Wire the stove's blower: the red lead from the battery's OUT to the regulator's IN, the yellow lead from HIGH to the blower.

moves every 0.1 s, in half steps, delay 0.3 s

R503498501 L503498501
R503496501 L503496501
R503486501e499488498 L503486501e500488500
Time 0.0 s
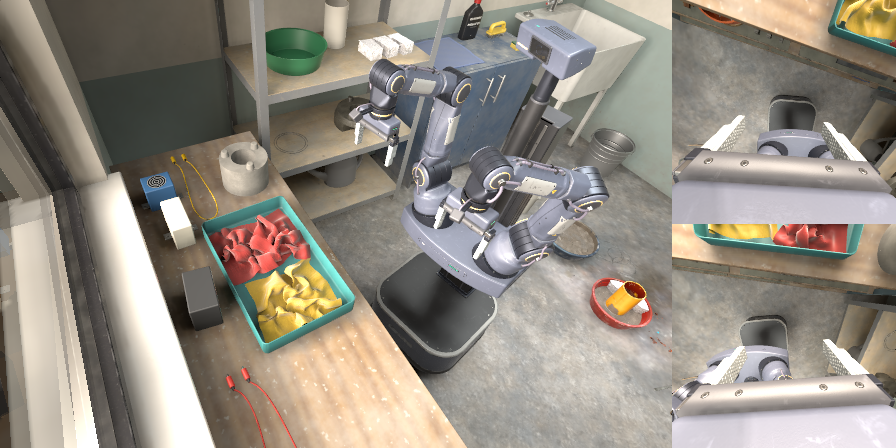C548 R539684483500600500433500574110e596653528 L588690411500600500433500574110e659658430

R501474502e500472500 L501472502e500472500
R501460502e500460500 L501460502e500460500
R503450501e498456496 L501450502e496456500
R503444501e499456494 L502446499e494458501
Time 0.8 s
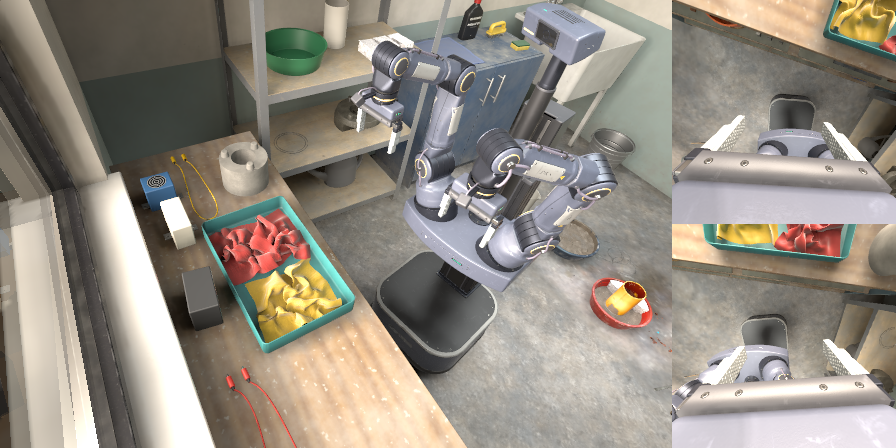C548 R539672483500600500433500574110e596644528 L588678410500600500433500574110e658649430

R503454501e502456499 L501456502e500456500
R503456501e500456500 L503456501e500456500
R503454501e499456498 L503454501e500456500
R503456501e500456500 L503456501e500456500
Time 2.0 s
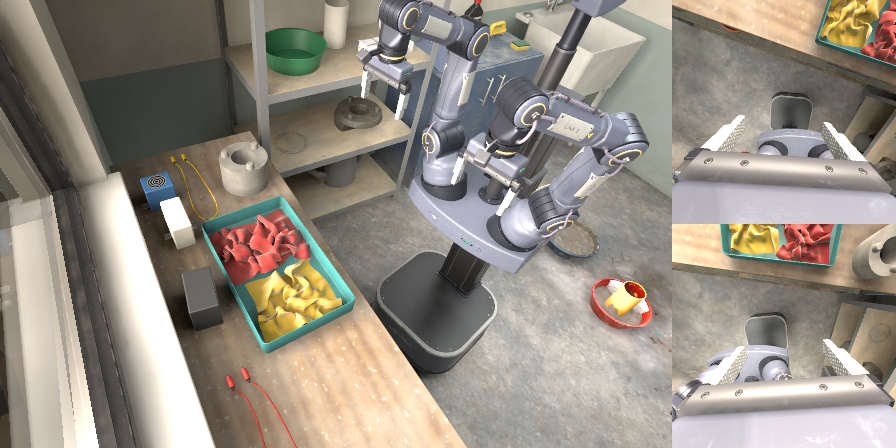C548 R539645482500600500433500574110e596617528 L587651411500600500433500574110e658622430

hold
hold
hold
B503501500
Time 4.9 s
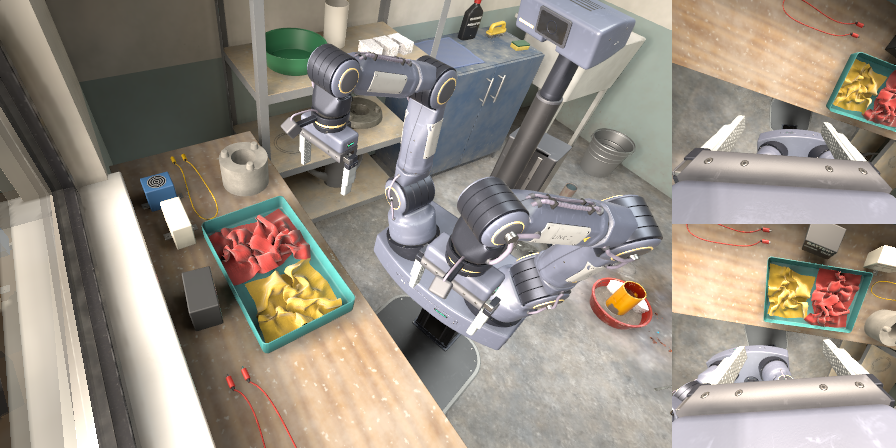C548 R504644410500600500430500571110e559613458 L555650340500600500430500571110e626618362

R478528510500514500460
R469542514500520500500
R455558518500528500460
R445570520500536500460
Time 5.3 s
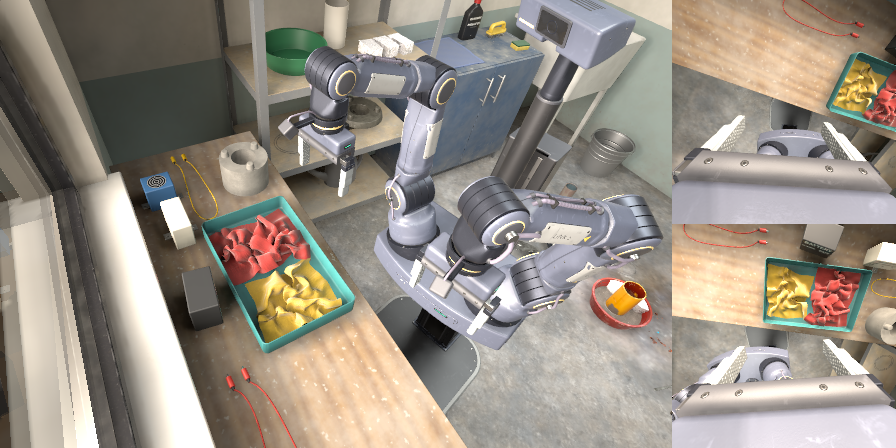C548 R503645411500600500432500573110e559613458 L556650340500600500430500571110e626618362

R438580523501544502460
R436584524499546503460
R436584524499548503464e481508452
R433586526500550500500e473512440
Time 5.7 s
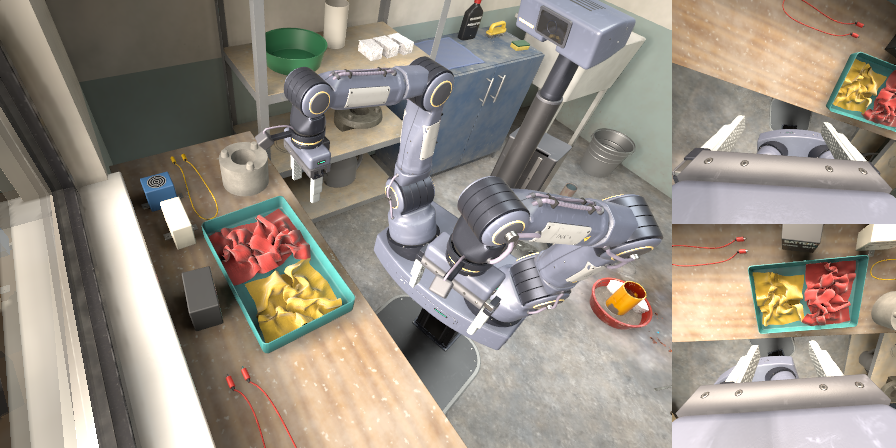C548 R492659414501600500450500587069e557613457 L556650340500600500430500571110e626618362

R434582525500550500500e465518437
R434584525499552503500
R436582524499554503500
R435582522501556502500
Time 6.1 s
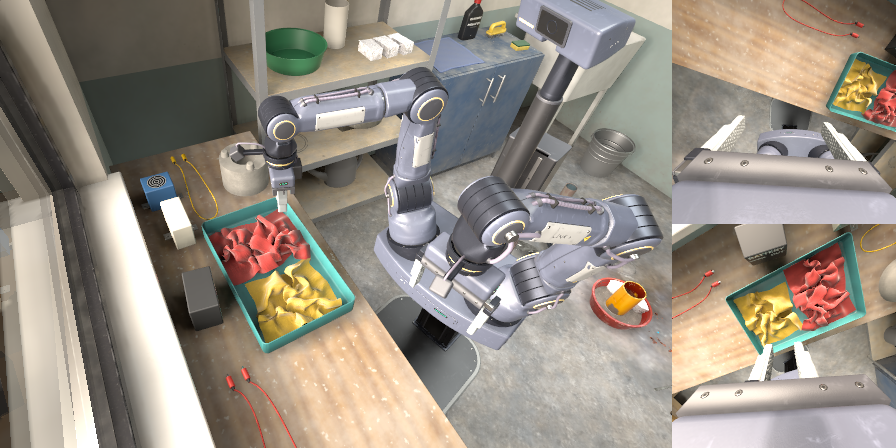C548 R478677419501600500484500599027e553615447 L556650340500600500430500571110e626618362

R434586523500556500500
R434586523498554501500
R436582524499550503500
R438580523501548502500
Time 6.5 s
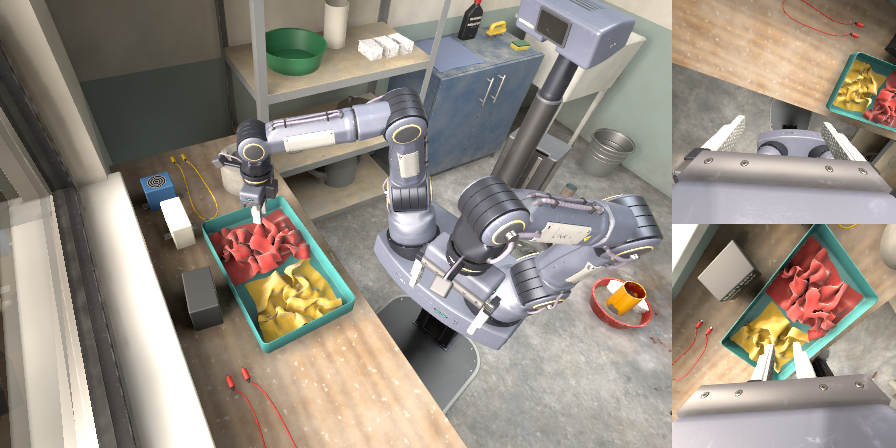C548 R464695424500600501523499597026e542621435 L556650340500600500430500571110e626618362

R443572519501542502500e436556465
R449566518498536501500e440556474
R453562517499530503500
R452562519499530503500
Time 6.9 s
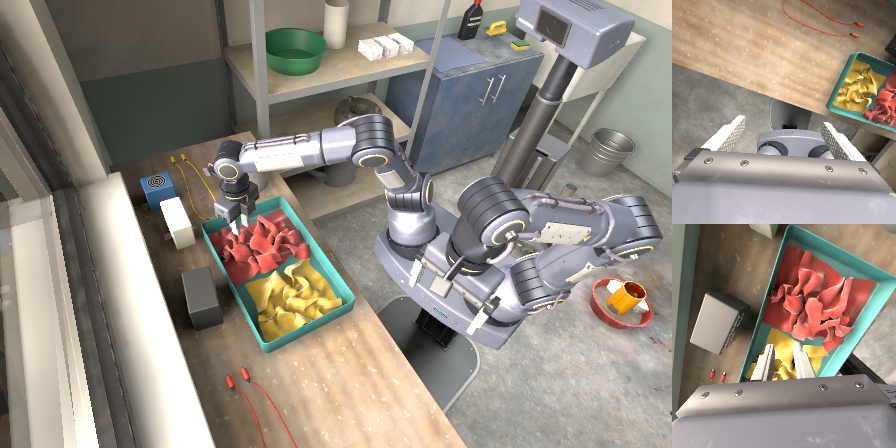C548 R451713429501600500556499583026e528631426 L555650340500600500430500571110e626618362

R453562517500528500500
R453560517500526500500
R458556514501522502500
R463550514501518502500
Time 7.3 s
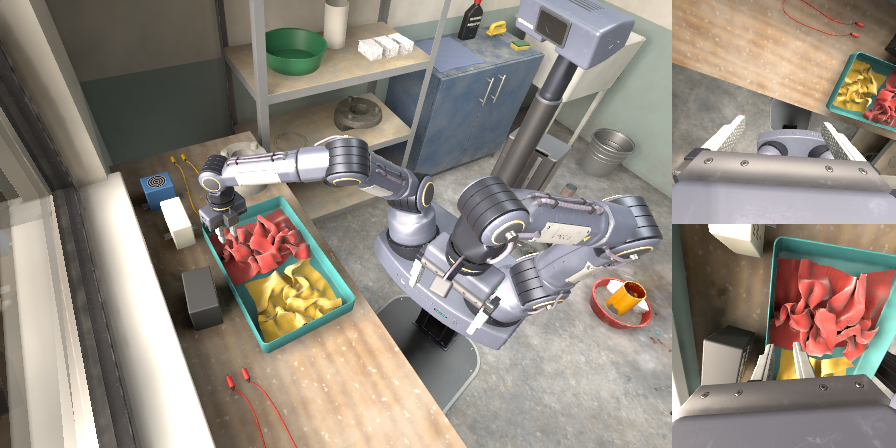C548 R441725432500600500572500570026e516642422 L555650340500600500430500571110e626618362

R472538510498514501500
R478534510498510501500
R489536505499506503500
R497540503
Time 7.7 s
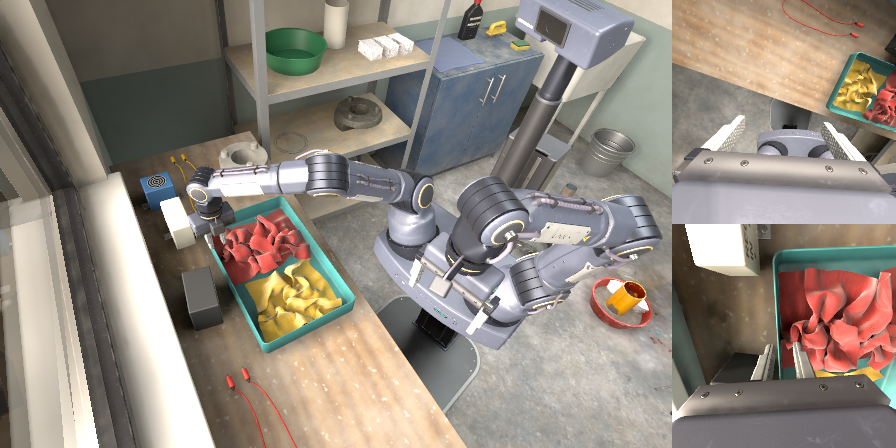C548 R431738435500600501583499556026e506653423 L555650340500600500430500571110e626618362

R506534504
R512524508500500500500
R519512509
R526502515e511490491
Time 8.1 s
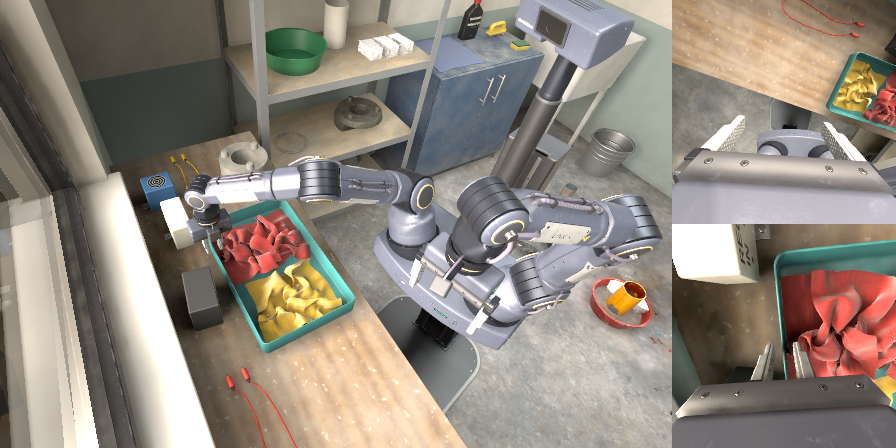C548 R429745436500600500585500553026e501659423 L555650340500600500430500571110e626618362

R529496516
R532496518
R531498517
R530498517
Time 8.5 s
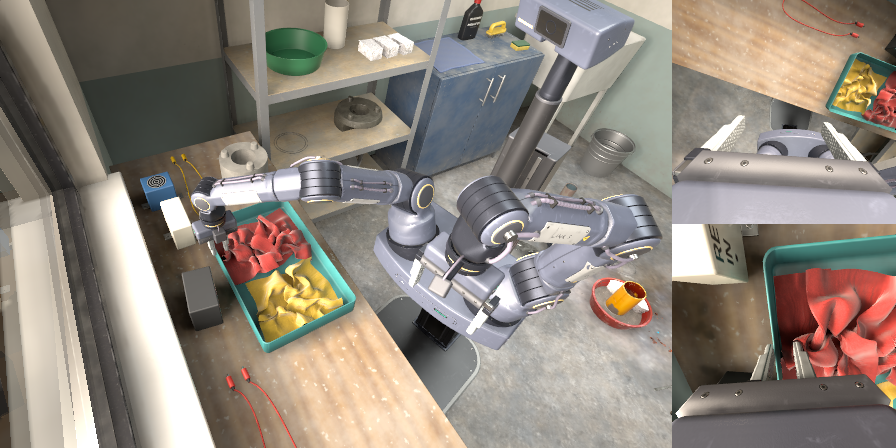C548 R433749439500600500585500553026e502658423 L555650340500600500430500571110e626618362

R526498515
R518498512
R511498506
hold
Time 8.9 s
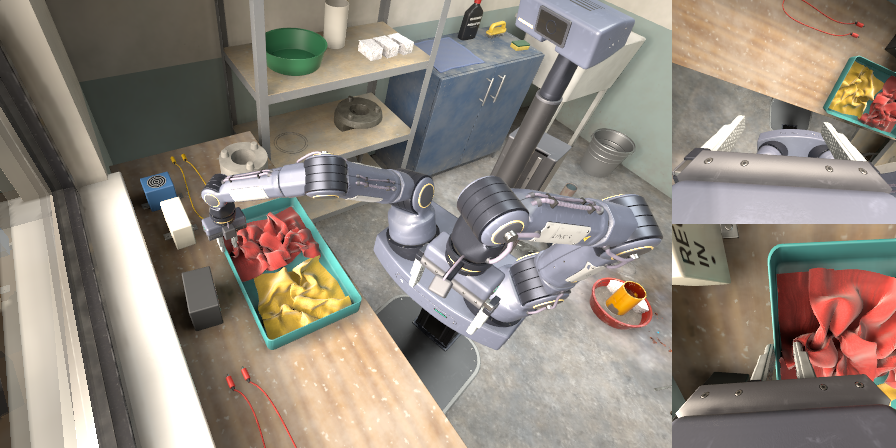C548 R438748442500600500585501553026e505654422 L555650340500600500430500571110e626618362

R503498501
hold
hold
hold
R503496501
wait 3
R503486501500500500504
R504474500
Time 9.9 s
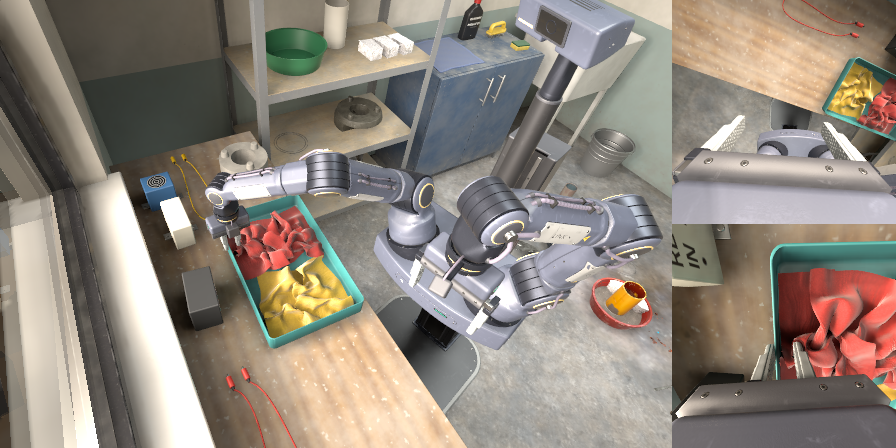C548 R440748443500600500585500553026e506653423 L555650340500600500430500571110e626618362

R504458498
R506452489
R510454467501500502500
R517460440503500501500
R523472415e541496453
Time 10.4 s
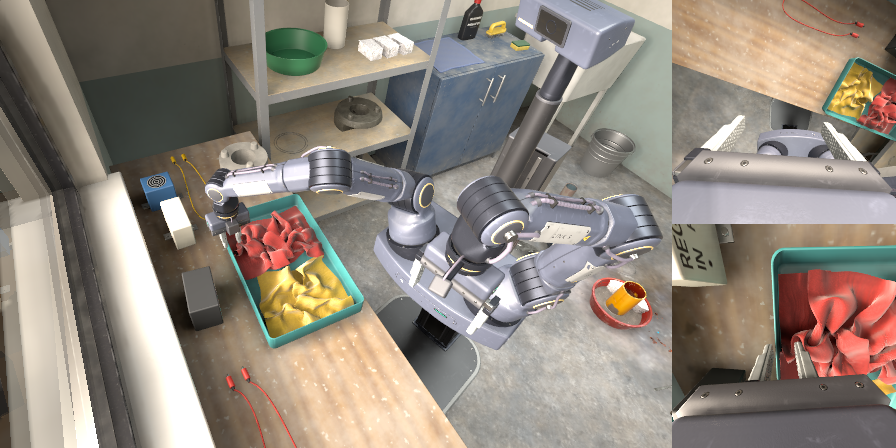C548 R440744443500600500585500553030e508650423 L555650340500600500430500571110e626618362

R529484397503500501500
R531494392
R533500387503500501500
R530506390
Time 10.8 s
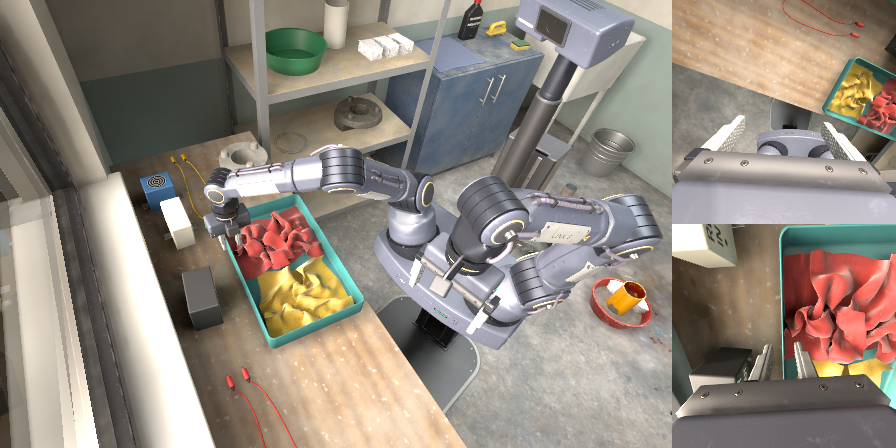C548 R443736432499600501585500553030e514647418 L555650340500600500430500571110e626618362

R529508388501500502500
R531510388501500502500e533530452
R532510389
R530512390501500502500
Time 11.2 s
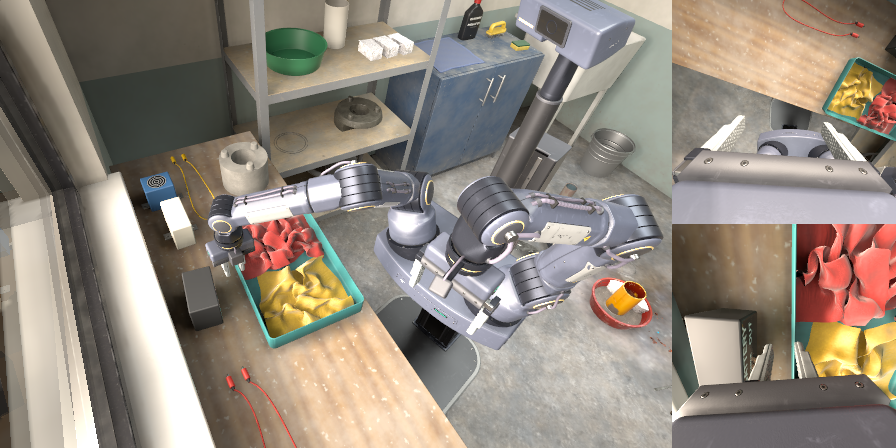C548 R449736409499600503585500553030e523649408 L555650340500600500430500571110e626618362

R530512390501500502500
R529514393503500501500
R529514393
R527514403501500502500
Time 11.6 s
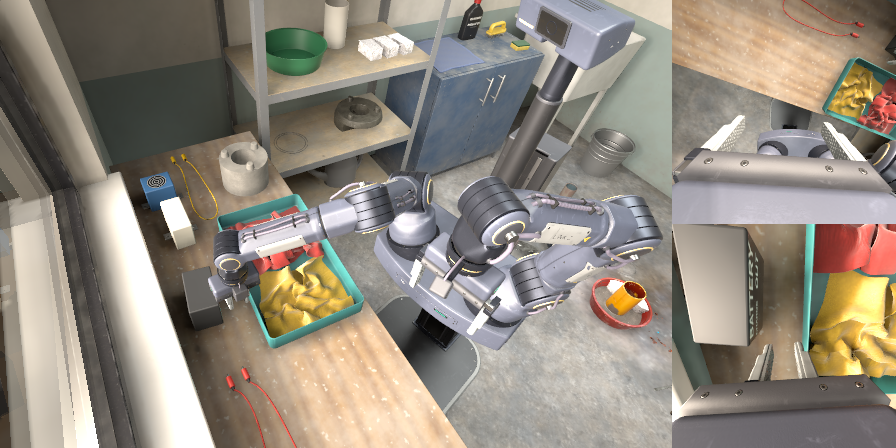C548 R455738386498600504585500552030e529655399 L556650340500600500430500571110e626618362

R523512420
R519512435
R514512448500500500500e494540487
R509510465e495534489
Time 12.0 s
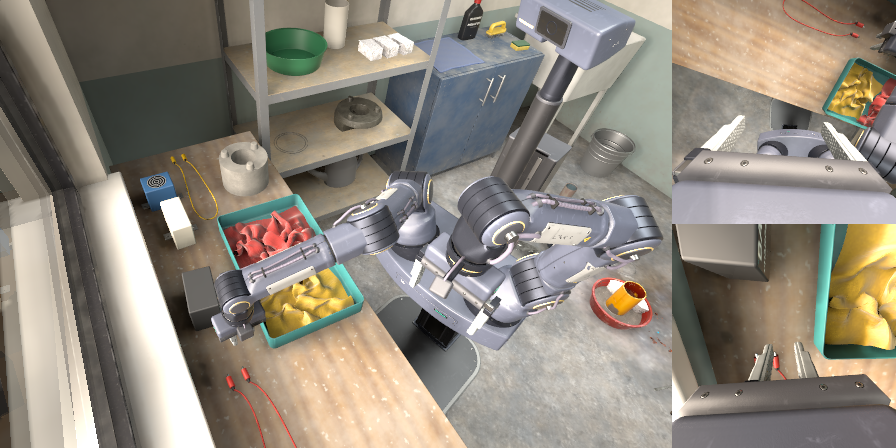C548 R460741364497600506585500552030e531663393 L556650340500600500430500571110e626618362

R507508482
R502504495
hold
hold
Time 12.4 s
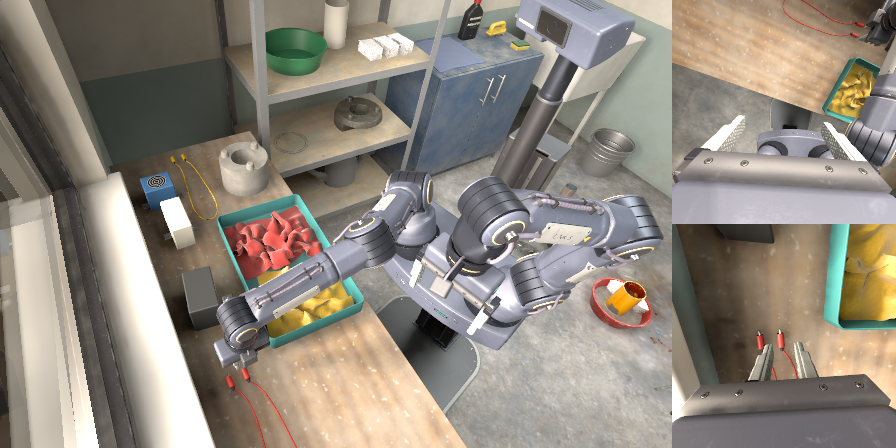C548 R464744352497600506585500552030e531671389 L556650340500600500430500571110e626618362

hold
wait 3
R500508500499500503500
R499520498
R500536496499498503500
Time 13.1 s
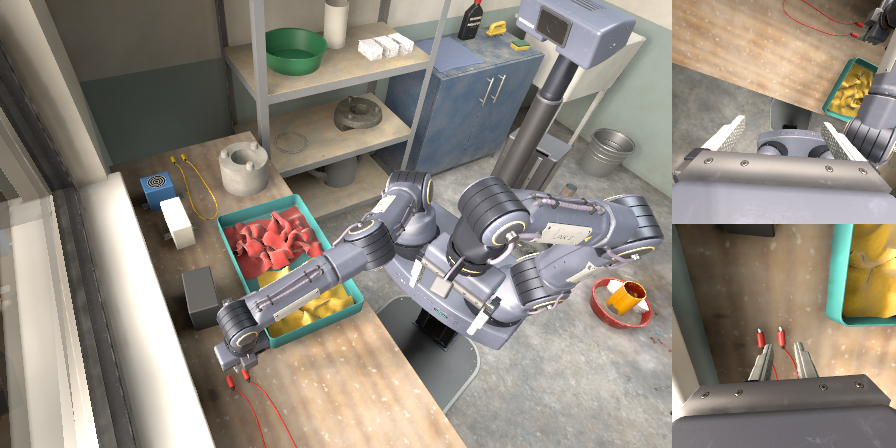C548 R464745351497600506585500552030e531671389 L556650340500600500430500571110e626618362

R499546494
R501544497
R502538499498500501500
R501526502
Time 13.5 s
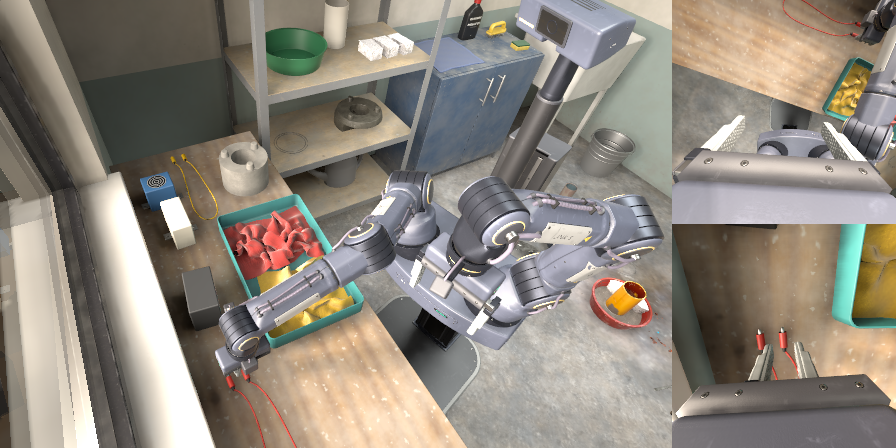C548 R463749350495600506585501553030e531673388 L556650340500600500430500571110e626618362

R501518502
R501508502
hold
hold
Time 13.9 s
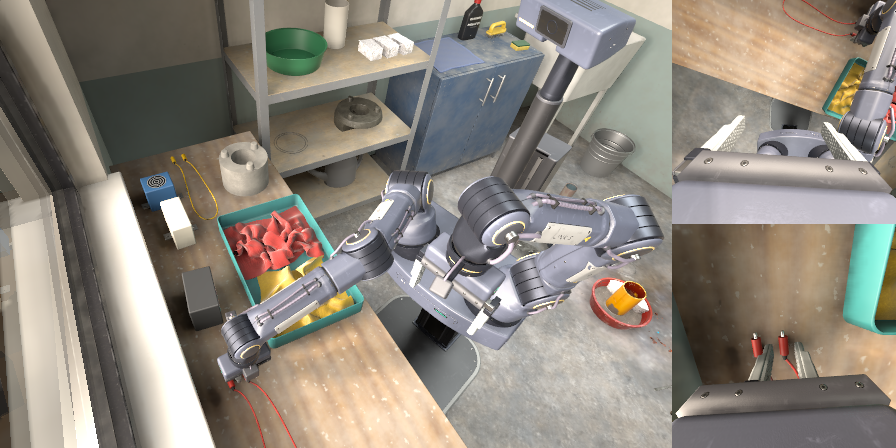C548 R463757350495600505585502553030e530677388 L556650340500600500430500571110e626618362

R501498502500500500470
hold
hold
hold
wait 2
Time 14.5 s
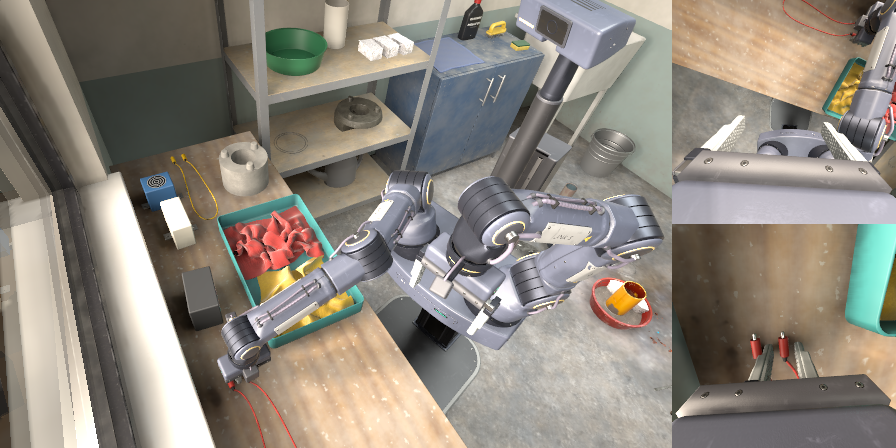C548 R463758349495600505585502553023e530678388 L556650340500600500430500571110e626618362

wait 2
R501490502
R501480502500498500500
R503476503500494500500
R503476503500486500500
R504468505500476500500
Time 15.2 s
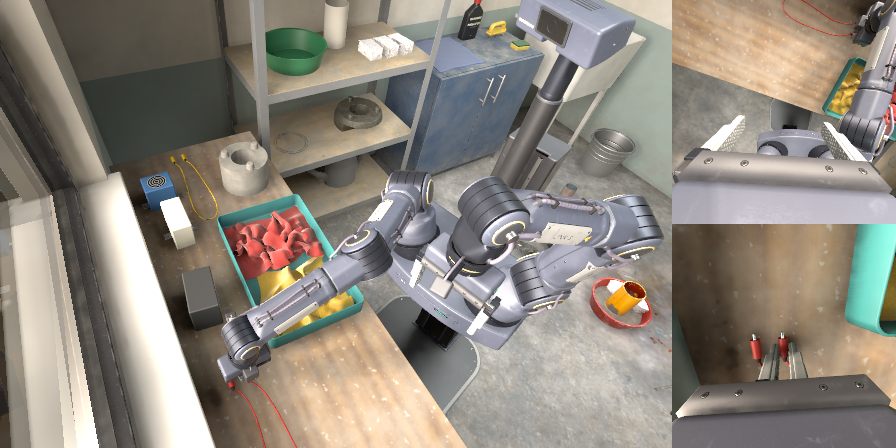C548 R463758350495600505585502553013e530678388 L556650340500600500430500571110e626618362

R507454506500464500500
R510442509500450500500
R511432510500438500500e521450513
R515430513502432499500
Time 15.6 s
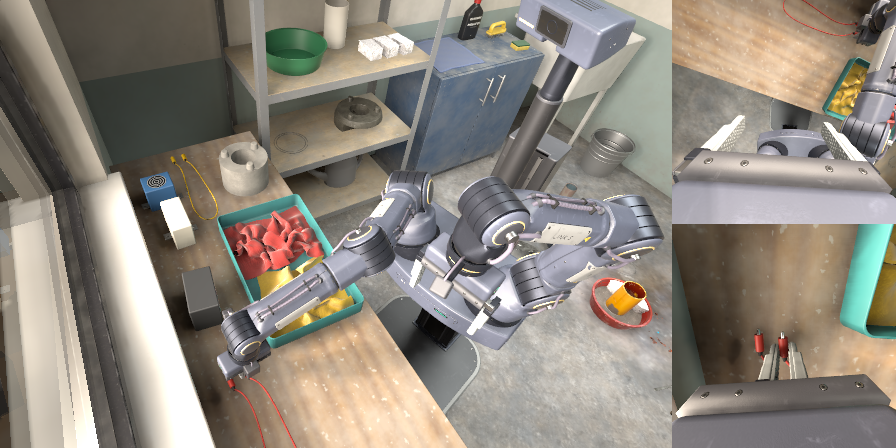C548 R463753350494600504579502561013e531674388 L556650340500600500430500571110e626618362

R519436518504432498500
R520448520504438498500
R519458518503446501500
R515470515503458501500
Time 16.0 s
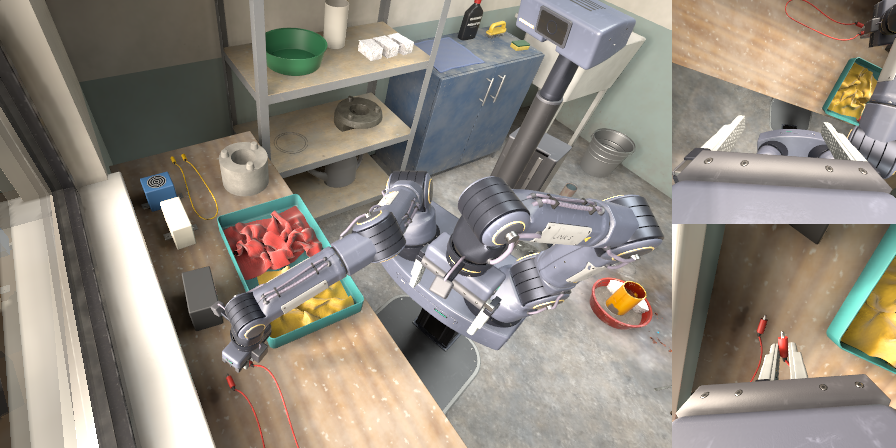C548 R466740352493600502548502588013e535663391 L556650340500600500430500571110e626618362

R513472510500466500500
R508480508500478500500
R504486505500486500500
hold
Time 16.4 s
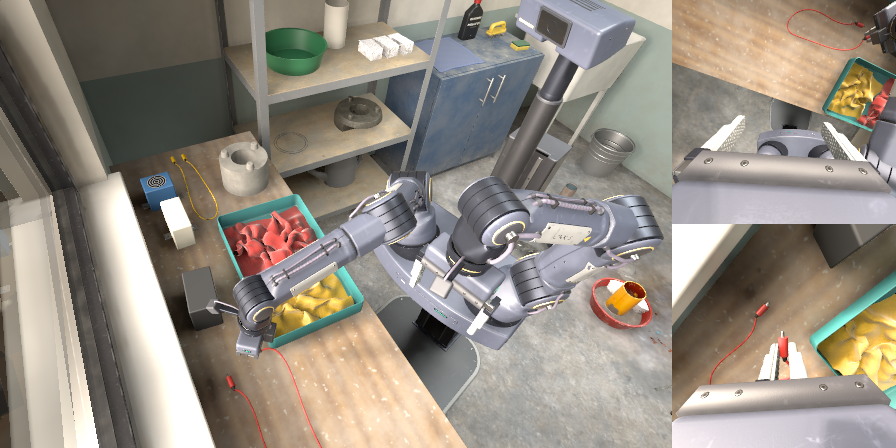C548 R469731355492600501511500599013e539654394 L556650340500600500430500571110e626618362

hold
R501498502
hold
B500499499
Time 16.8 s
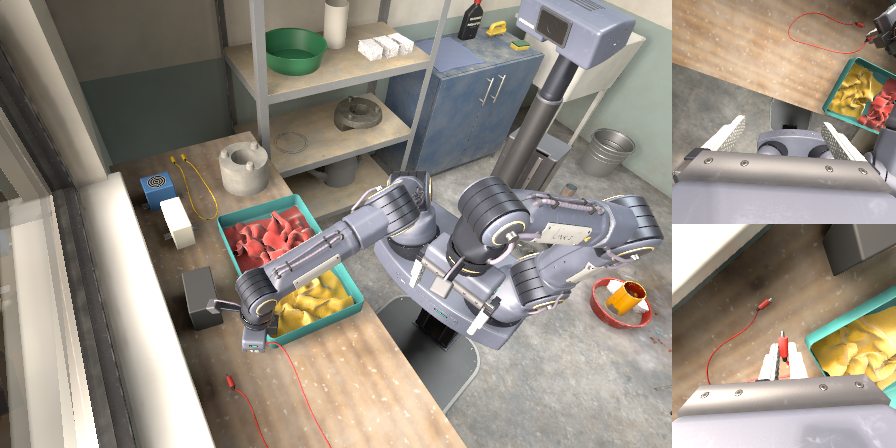C548 R470728356492600500499500600013e539651396 L556650340500600500430500571110e626618362

B496493489
B491484473
B486476459
B485474457
B489480468
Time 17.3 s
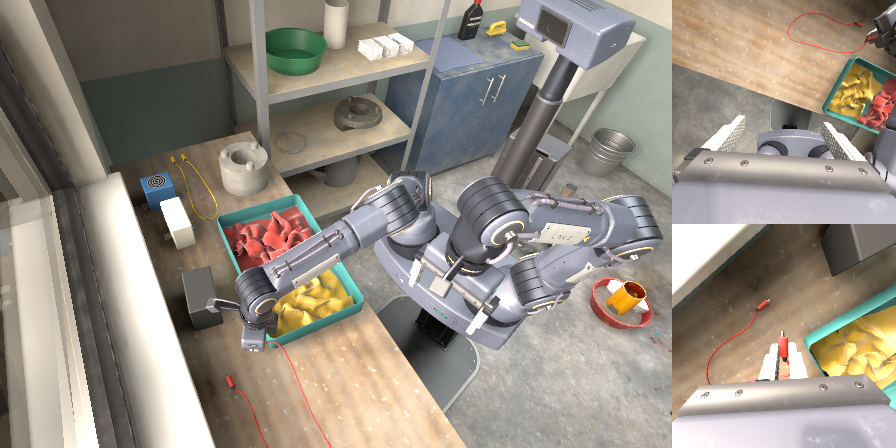C548 R469728357492600500500500600013e539651398 L555650341500600500431500572110e625618363

B496490484
B500490483
B502481470
B502472458
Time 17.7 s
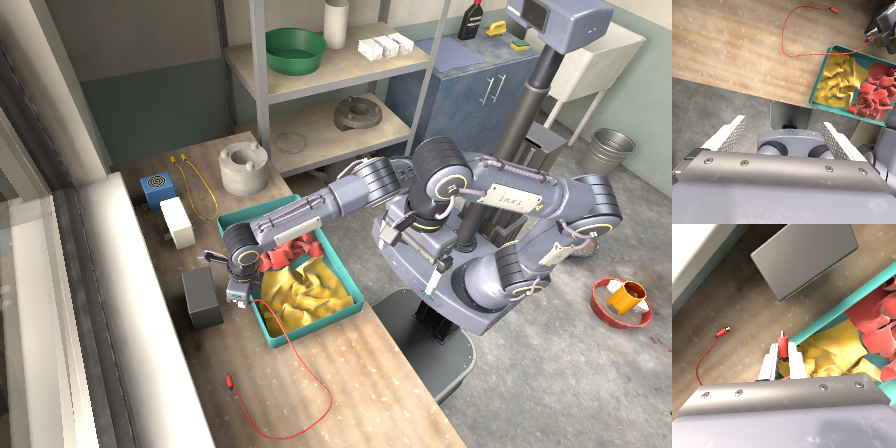C548 R458728386493600500511501599013e532650417 L541650361500600500439500579110e614618373

B501471458
B501479469
hold
hold
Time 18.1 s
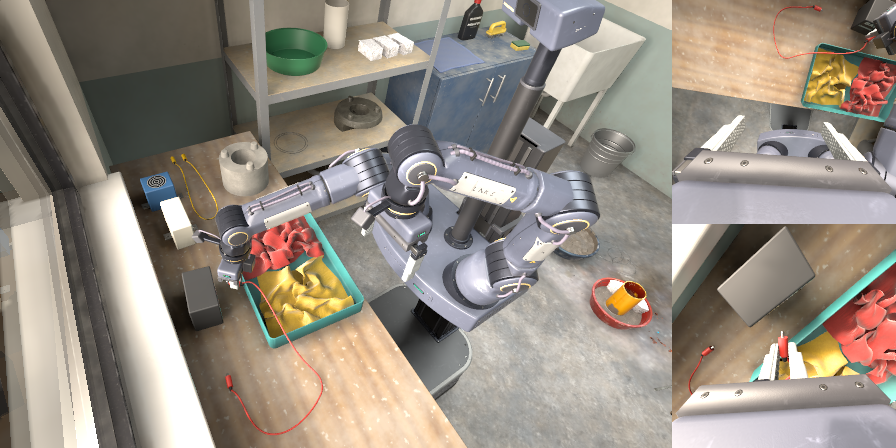C548 R450728401492600502519500598013e526651428 L531650369500600500445500584110e604618378

hold
hold
hold
hold
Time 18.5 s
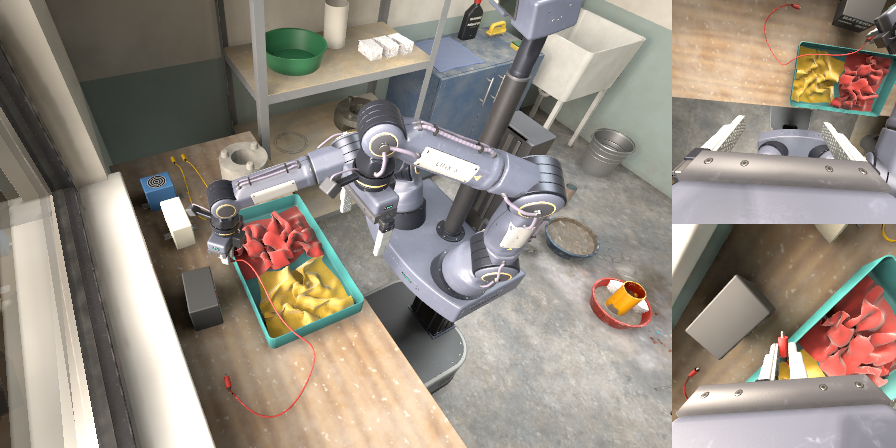C548 R444728415493600502524500597013e521651437 L523650379500600500450500586110e597618383

hold
hold
R501504502500494500500 L495506502498502501460
R500512500500488500500 L484514503499504503460
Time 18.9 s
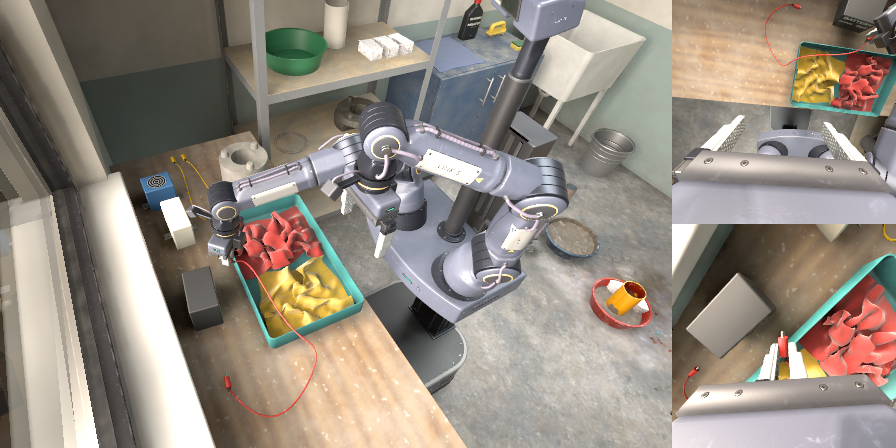C548 R444728415492600502524500597013e521651437 L523650379500600500450500586110e597618383

R499524498500478500500 L468528506498508505460
R498534495500466500500 L451540504495512509460
R495542494500456500500 L433556506494518511460
R492546492498452501500 L420566507493522514460
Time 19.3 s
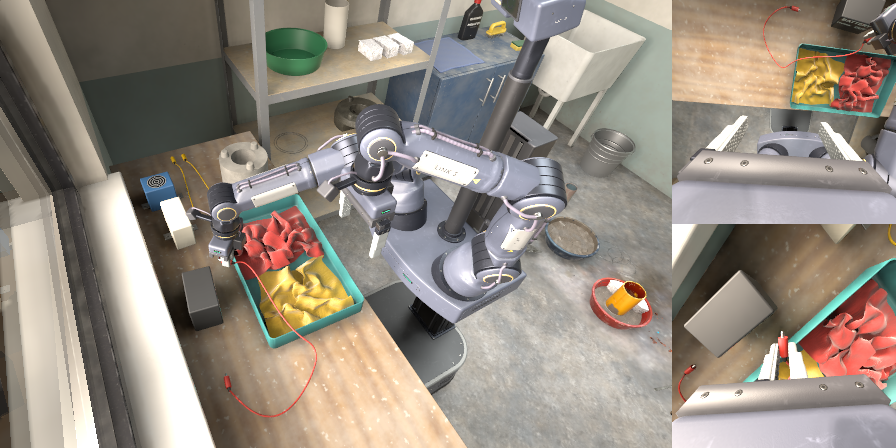C548 R444730415492600502518500598013e521651437 L521652379499600500451500587095e596618383

R493552494498452501500 L412574509492524517460
R497552497500458500500 L413570510493526518460
R501546497500466500500 L409572512496528520470
R502536499501476502500 L408572510496528521500
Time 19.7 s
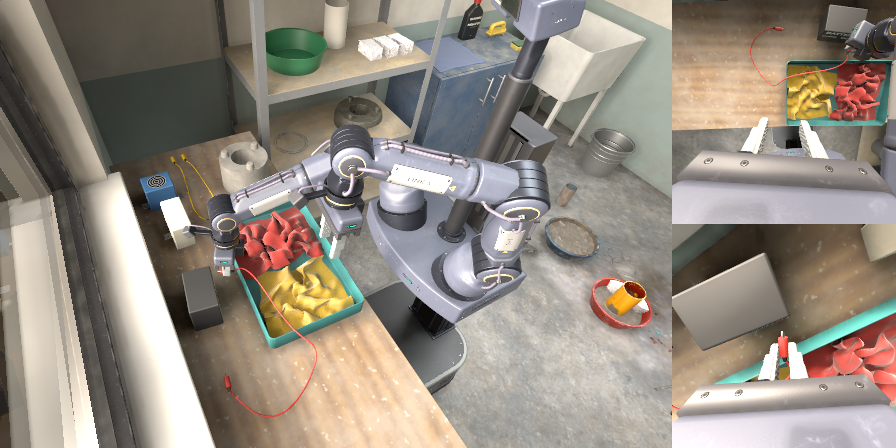C548 R442739413492600499487500599013e517653438 L506664380491599496463500593037e590620383

R503524501500484500500 L407572508497528523500
R503516501500490500500 L407572508497528523500
L406572511497530523500
R503502501 L407570513499530522500
